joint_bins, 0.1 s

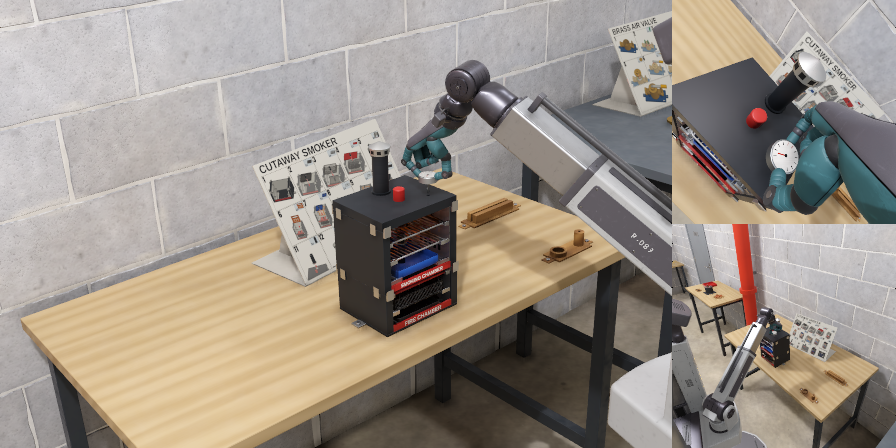R joints -35 124 157 -4 -96 7, 545 356 291, -13 -6 -99, 88 45 -15, 13, tips 16 23 106, 17 70 104, 7 32 75, -8 28 70, -16 29 62. Torso joints 448. Base. Camera -935 1120 959, 85 -32 -41, -37 -93 -6

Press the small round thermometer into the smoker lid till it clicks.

128 127 127 128 129 128 1 128 128 128 128 128 128 128 128 128 128 128 128 128 128 128 128 128 128 128
